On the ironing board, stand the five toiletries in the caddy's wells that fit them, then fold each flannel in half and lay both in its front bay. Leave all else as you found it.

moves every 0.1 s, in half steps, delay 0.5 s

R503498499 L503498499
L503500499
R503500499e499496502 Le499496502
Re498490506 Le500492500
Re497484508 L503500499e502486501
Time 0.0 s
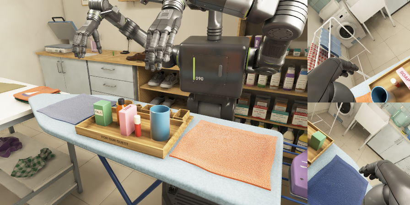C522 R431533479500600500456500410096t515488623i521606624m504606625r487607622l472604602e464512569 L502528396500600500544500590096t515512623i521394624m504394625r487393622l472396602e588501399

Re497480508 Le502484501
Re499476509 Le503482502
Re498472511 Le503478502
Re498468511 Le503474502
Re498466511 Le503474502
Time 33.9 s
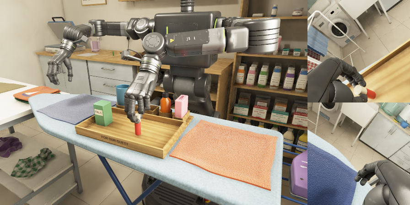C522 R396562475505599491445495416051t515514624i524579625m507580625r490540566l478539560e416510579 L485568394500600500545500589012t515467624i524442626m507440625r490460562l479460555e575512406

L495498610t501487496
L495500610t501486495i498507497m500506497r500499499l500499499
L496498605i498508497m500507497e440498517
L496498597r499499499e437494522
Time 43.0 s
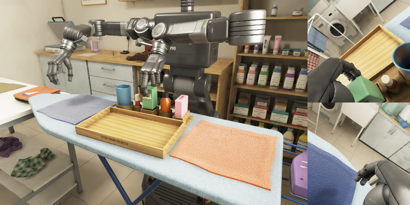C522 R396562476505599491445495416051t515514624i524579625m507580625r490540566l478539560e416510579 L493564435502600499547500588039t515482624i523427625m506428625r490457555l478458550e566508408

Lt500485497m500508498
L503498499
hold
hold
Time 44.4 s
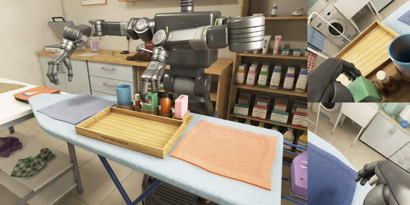C522 R396562476505599491445495416051t515514624i524579625m507580625r490540566l478539560e416510579 L494570435502600499547500588042t515484625i524426626m506427626r490457555l478458550e566512407

L416458524500504504500i500499500r500501504l501501503
L394480530499504506500r500501506l501501505
L389492529499504506500t500499500r500501505l500501504e410498541
L389498529501504507500l500501504e414500546
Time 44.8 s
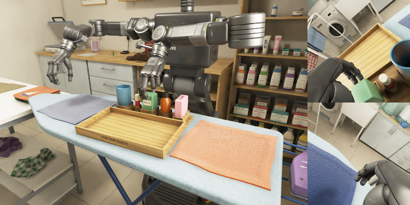C522 R396562475505599491445495416051t515514624i524579625m507580625r490540566l478539560e416510579 L492562435502600499547500588050t514487625i524422626m506422626r490457556l478459551e564506408

R504498500 L388500528500506509500r500500502e416504551
R504506500 L388498528500506509500r500500501e421508554
R503520499 L390502528501504507500e422508561
R501538498499498502500 L397520527501504507500
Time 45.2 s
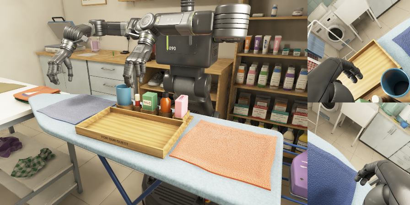C522 R396562476505599491445495416051t515514624i524579625m507580625r490540566l478539560e416510579 L475554440499600499549501587052t514487625i524421626m506420626r490459563l479460556e549504415

R501550498 L411546523499504506500
R503546499 L446572513e461566537
R503530499 L477584503e482586520
R504514500 L498572499e498582508
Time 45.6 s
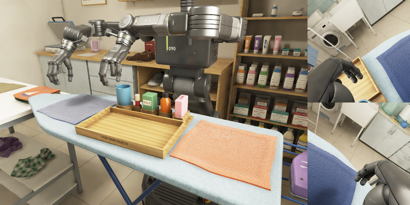C522 R396563476505599491445495416051t515514624i524579625m507580625r490540566l478539560e416511578 L452555446495600499552503585051t515486625i524421626m506420626r490460566l478461559e533505425

L503546499e502552505
R503498499 L503520499
L503508499499500502500
hold
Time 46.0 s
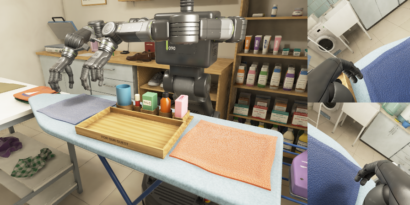C522 R396572476504599491446494416051t515514624i524579625m507580625r490540566l478539560e415512578 L436565450493600499554504584051t515486625i524421626m506420626r490460566l478461559e524516433

hold
hold
R503504499 L504506500
R502516501 L503516499
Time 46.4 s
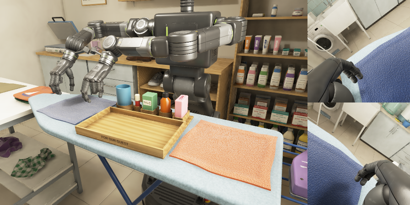C522 R396573475504599491446494416051t515514624i524579625m507580625r490540566l478539560e415513577 L436573450492600499554505584051t515486625i524421626m506420626r490460566l478461559e524522434

R502532501 L502532501502500501500e501532507
R502542501 L502542501e501546510
R503542499 L503542499e501542510
R503534499 L503532499e500528509
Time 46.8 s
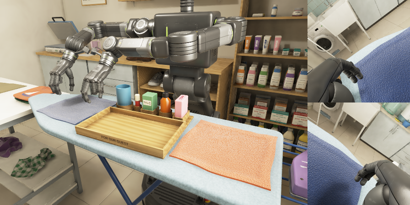C522 R396574475504599491446494416051t515514624i524579625m507580625r490540566l478539560e415513577 L436574450492600499554505584051t515486625i524421626m506420626r490460566l478461559e525523433

R503522499501502498500 L503522499e500522509
R502516501 L502516501e500520509
R502508501500500500500 L502508501e499514506
Lt501500500m500500499
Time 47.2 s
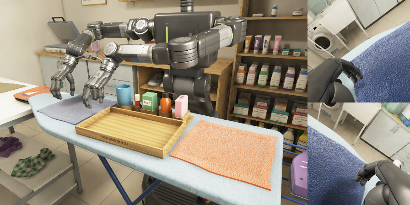C522 R396581475504599491446494416051t515514624i524579625m507580625r490540566l478539560e415515576 L436582450491600500554505584051t515486625i524421626m506420626r490460566l478461559e525530434

L503506499
Rt500503500i500497500m500497500 Lt501498500i500503500m500504500
Rt500505500i500495500m500495500 Lt501495500i500505500m500505500
R503504499i500495500m500495500 Li500505500m500505500
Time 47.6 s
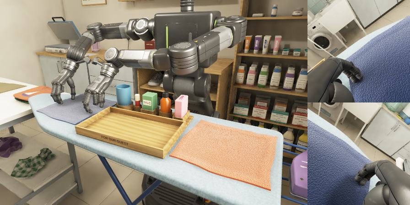C522 R396585475505599491446495416051t515514624i524579625m507580625r490540566l478539560e414517576 L436585450491600500554505584050t514485624i524421626m506420626r490460566l478461559e526533435

Ri500495500m500495500 Li500506500m500505500
Rt500505500i500495500m500495500 Li500506500m500505500
Ri500495500m500495500 Lt501495500i500506500m500505500
Rt500500501i500495500m500494500 Li500506500m500506500
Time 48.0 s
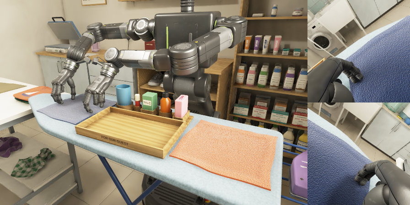C522 R396585476505599491446495416047t515515624i524577625m507578625r490540566l478539560e414517576 L436585450491600500554505584047t514485624i524423626m506423625r490460566l478461559e526534435

Rt500499500i500495500m500494500 Li500506500m500506500
Ri500495500m500494500 Lt501494500i500506500m500506500
R501506498i500495500m500494500 Li500506500m500506500
Rt500501500i500495500m500494500 Lt501498500i500507500m500506500
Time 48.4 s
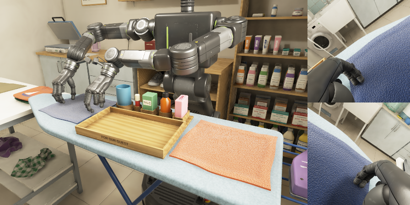C522 R396585476505599491446495416040t515516624i524570625m507572626r490540566l478539560e414517576 L436585450491600500554505584039t514484624i524431626m506428626r490460566l478461559e526534435

Ri500495500m500494499 Li500507500m500506500
Ri500495500m500493499 Li500507499m500507499
Ri500494500m500494499 Li500507499m500507499
Ri500494500m500495500 Li500506499m500507499
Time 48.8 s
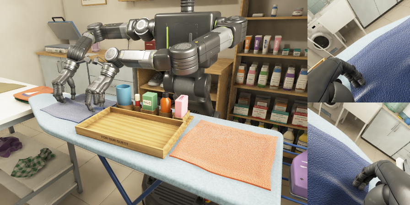C522 R396585476505599491446495416035t515515624i524564625m507565626r490540566l478539560e414517576 L436585450491600500554504584032t514483625i524438626m506434626r490460566l478461559e526534435

Ri500494500m500495500 Li500505500m500506500
Ri500494500m500495500 Li500504500m500506500
Ri500494499m499494500 Lm500506500
Ri500494499m499494500 Li499503499m500507499
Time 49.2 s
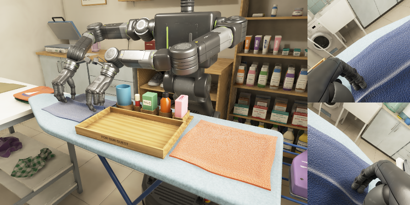C522 R396585476505599491446495416028t515515624i524557626m507558625r490540566l478539560e414517576 L436585450491600500554505584025t514484625i524447625m506441626r490460566l478461559e526534435

Rm500494499 Lt501492500m500502499
Rt501520497i497494498m499493496r500500499l500500499 Lt502477496i498506497m499508495r500500499l501500499
Rt503536491i495489495m498487492r500500497l501500497 Lt503462490i495512494m498514492r500500497l501499497
Rt504545484i494484492m498483489 Lt505456483i494515492m497518489
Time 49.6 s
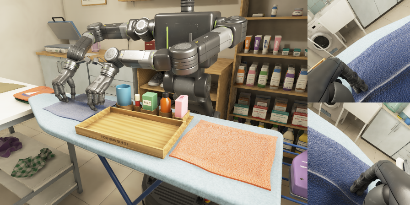C522 R396585476505599491446495416022t515515624i524550626m507553626r490540566l478539560e414517576 L436585450491600500554505584019t515484625i524453625m507447626r490460566l478461559e526534435

Rt504537485m498484490r500500497l501500497 Li494513493m498515491r500500497l501500497
Rt503537484i494488493m497485491r500500497 Lt504463483m498515491r500500497l500500498
Rr500500497l500500498 Lt504462483m498515491l500500498
Rt503537484i494486492r500500497l500500498 Lt504461482r500500497l500499498
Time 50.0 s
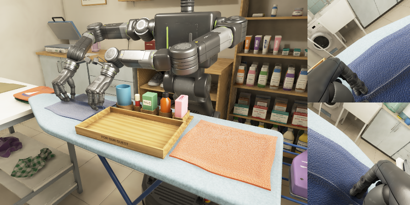C522 R396585476505599491446495416004t516526623i522542623m506546624r490540565l479540559e414517576 L436585450491600500554505584003t516473624i523458623m506454623r490460564l479461558e526534435

Rt503537484r500500497l500501498 Ll500499498
Rt503538483l500501498 Lr500499497l500499498
Rr500501498l500501498 Ll500499498
Rl500501498
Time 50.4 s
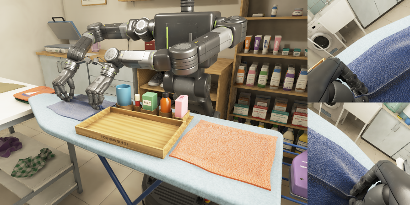C522 R396585475505599491446495416000t517529623i523544623m506543623r490540561l479540555e414517576 L436585450491600500554505584000t516472624i523457623m506456623r490460561l479460555e526534435

Lr499499499l500499499
R500498500r499501499l500501499 L502498497
R500486500 L502486497r500499499
R499468497r500501499 L503470495r500498499
R499450493r500501499 L504452493500498500500t504461482
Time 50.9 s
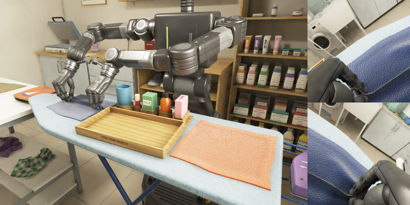C522 R396585475505599491446495416000t517530623i523544623m506544623r491541557l478541552e414517576 L436585450491600500554505584000t516472624i523457623m506457623r490459557l478459551e526534435

R500432484500498500500r500502499 L504434489
R499416474500496500500 L502416480500496500500
R496402466500494500500 L501404473500494500500e496432491
R494396462500494500500 L501398470500494500500e496410491
R496398463500494500500 L501398470500494500500e499402493
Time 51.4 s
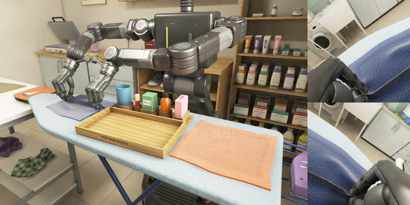C522 R396581475505599491446495416000t517530623i523544624m506544624r490542556l478542551e414515576 L436581450491600500553505584000t516471624i523456623m506458623r490457556l478458551e526531434

R496404466500494500500 L501402473500494500500e497412501
R498418471500494500500 L503416479e497424505
R499440481 L503440486500496500500e498444508
R501466489 L503466490
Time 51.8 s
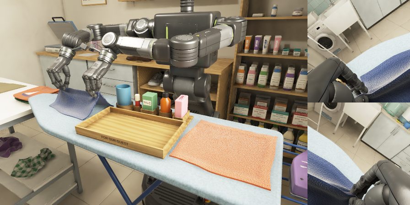C522 R395564470505599491448495415000t517530623i523544624m506544624r490543556l478542551e413518572 L436565446491600500551505586000t516471624i523456623m506458623r490457556l478458551e525519432

R500482496
L503496502
hold
hold
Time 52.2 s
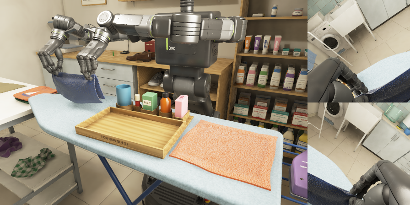C522 R394547463506599491452495413000t517530623i523544624m506544624r490543556l478542551e410523563 L436547441491600499548505588000t516471624i523456623m506458623r490457556l478458551e526504432

hold
hold
hold
hold
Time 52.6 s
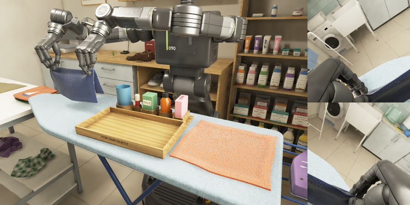C522 R394544462506599491452495413000t517530623i523544624m506544624r490543556l478542551e410523562 L436544440491600499547505588000t516471624i523456623m506458623r490457556l478458551e526502432

hold
hold
hold
hold
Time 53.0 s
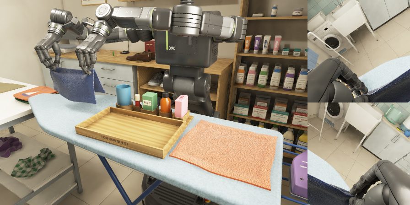C522 R394544462506599491452495413000t517530623i523544624m506544624r490543556l478542551e410523562 L436544440491600499547505588000t516471624i523456623m506458623r490457556l478458551e526503432

hold
hold
hold
hold
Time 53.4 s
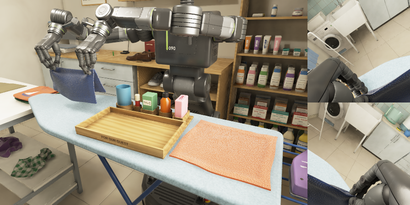C522 R394544462506599491452495413000t517530623i523544624m506544624r490543556l478542551e410523562 L436544440491600499547505588000t516471624i523456623m506458623r490457556l478458551e526503432

hold
hold
hold
hold
